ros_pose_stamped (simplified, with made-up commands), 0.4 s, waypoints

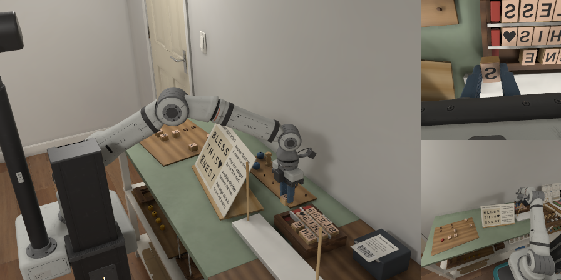R -232 -630 117, 0 0 -100, -100 -3 0, 27. Base. Camera -1253 73 978, 82 -35 -46, -42 -91 -5
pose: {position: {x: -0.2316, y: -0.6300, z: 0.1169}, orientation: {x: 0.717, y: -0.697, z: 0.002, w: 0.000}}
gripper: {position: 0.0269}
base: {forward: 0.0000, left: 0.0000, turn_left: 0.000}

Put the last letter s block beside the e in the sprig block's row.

pose: {position: {x: -0.2698, y: -0.6200, z: 0.0856}, orientation: {x: 0.693, y: -0.721, z: -0.002, w: 0.002}}
gripper: {position: 0.0000}
base: {forward: -0.0001, left: 0.0000, turn_left: 0.000}
